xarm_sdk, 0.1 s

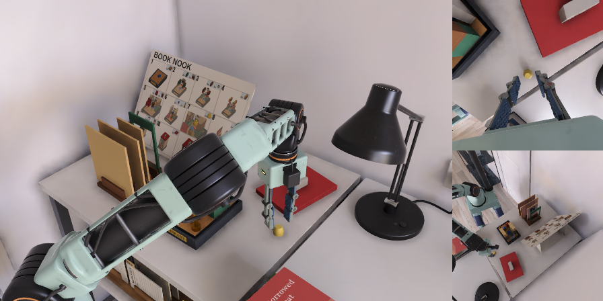R 561 -9 57, 0 1 -100, 98 -18 0, 42. Base. Camera -19 -599 817, 48 67 -57, 80 -60 -3
arm.set_servo_cartesian([561.3, -8.7, 56.9, 179.9, -0.5, 79.5])
arm.set_gripper_position(257)
base.move(0.0, 0.0, 0.0)

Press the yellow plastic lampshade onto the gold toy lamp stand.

arm.set_servo_cartesian([561.3, -8.6, 44.9, 179.8, -0.5, 79.5])
base.move(0.0, 0.1, 0.0)
